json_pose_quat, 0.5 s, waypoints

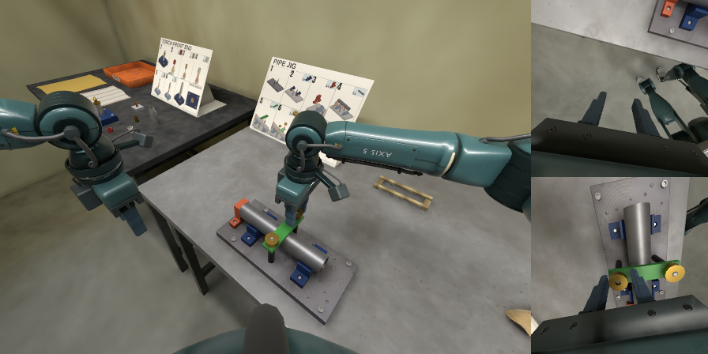R 450 -69 927, 0 0 -100, -81 59 0, 39. L 387 254 984, 0 0 -100, -65 -76 0, 46. Base. Head 0 41. Camera 113 0 1335, 75 0 -66, 0 -100 0
{"right": {"position": [0.450, -0.069, 0.927], "rotation": [0.000, -0.454, 0.891, -0.002], "gripper": 0.039}, "left": {"position": [0.387, 0.254, 0.984], "rotation": [0.001, -0.939, 0.344, 0.002], "gripper": 0.046}, "base": [0.000, 0.000, 0.000], "head": [0.001, 0.722]}

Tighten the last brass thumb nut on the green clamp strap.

{"right": {"position": [0.453, -0.069, 0.927], "rotation": [0.000, -0.453, 0.891, -0.002], "gripper": 0.000}}
